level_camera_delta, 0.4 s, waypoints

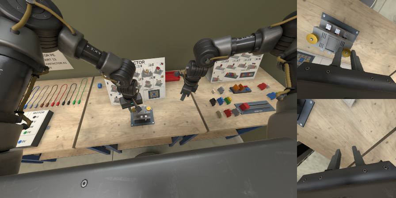R 217 496 367, 0 100 -1, 49 0 87, 34. L -91 530 293, 0 100 0, -95 0 -32, 24. Base. Head -7 55. Camera 648, 0 82 57, 100 0 0

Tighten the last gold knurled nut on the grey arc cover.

R500500499 L500497501500524500490 B500500501 E504500
